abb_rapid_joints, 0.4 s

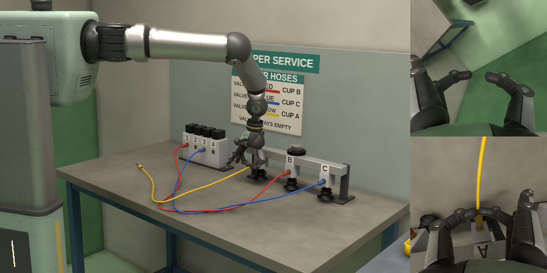R joints 89 75 -120 81 -56 10 32, 446 -561 72, 4 10 -99, 41 90 11, 0, tips 0 -11 130, 23 83 143, 0 7 132, -23 77 146. L joints 97 88 -98 128 -82 0 64, 382 400 232, 9 -8 -99, -40 91 -12, 21, tips 0 20 129, 23 -101 130, 0 -19 131, -23 -103 129. Torso joints 877. Base. Camera -1256 -940 645, 92 30 -25, 31 -95 0
T_ROB_R: MoveAbsJ [88.9,75.1,-120.4,80.6,-55.6,9.8,31.8], vmax, fine, tool0;
T_ROB_R: g_MoveTo 0.3;
T_ROB_R: Set_thumb [0.0,-10.8,129.8];
T_ROB_R: Set_index [23.0,83.5,143.4];
T_ROB_R: Set_middle [0.0,7.2,132.2];
T_ROB_R: Set_ring [-23.0,77.4,145.6];
T_ROB_L: MoveAbsJ [97.4,87.8,-97.7,127.6,-82.2,0.3,63.7], vmax, fine, tool0;
T_ROB_L: g_MoveTo 21.0;
T_ROB_L: Set_thumb [0.0,20.0,128.6];
T_ROB_L: Set_index [23.0,-101.4,130.3];
T_ROB_L: Set_middle [0.0,-18.7,130.6];
T_ROB_L: Set_ring [-23.0,-102.6,129.0];
Set_torso [876.8];
Set_base [0.0,0.0,0.0];

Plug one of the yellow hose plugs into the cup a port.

T_ROB_R: MoveAbsJ [88.8,74.3,-120.2,79.3,-55.2,10.2,31.5], vmax, fine, tool0;
T_ROB_R: g_MoveTo 0.0;
T_ROB_R: Set_thumb [0.0,7.2,116.1];
T_ROB_R: Set_index [23.0,88.0,140.5];
T_ROB_R: Set_middle [0.0,-21.4,106.8];
T_ROB_R: Set_ring [-23.0,76.9,145.6];
T_ROB_L: MoveAbsJ [97.4,87.6,-97.7,127.4,-82.2,0.3,63.7], vmax, fine, tool0;
T_ROB_L: g_MoveTo 21.4;
T_ROB_L: Set_thumb [0.0,20.3,128.7];
T_ROB_L: Set_index [23.0,-102.9,129.3];
T_ROB_L: Set_middle [0.0,-18.3,131.0];
T_ROB_L: Set_ring [-23.0,-102.5,129.4];
Set_base [0.2,0.0,0.0];
